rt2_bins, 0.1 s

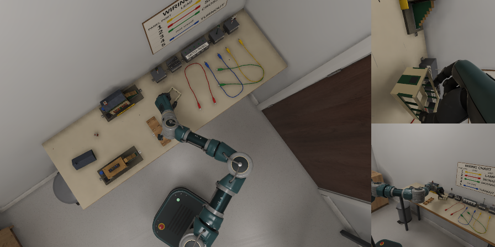R 475 -617 90, -3 -66 -75, 100 -9 3, 33, tips 15 14 124, 15 79 126, 6 45 63, -10 42 56, -22 42 51. Base. Camera 276 -451 1277, 6 -9 -99, -84 -54 0

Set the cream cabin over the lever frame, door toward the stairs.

0 129 137 130 128 128 144 208 128 128 128 128 128 128 128 128 128 128 128 128 128 128 128 128 128 128
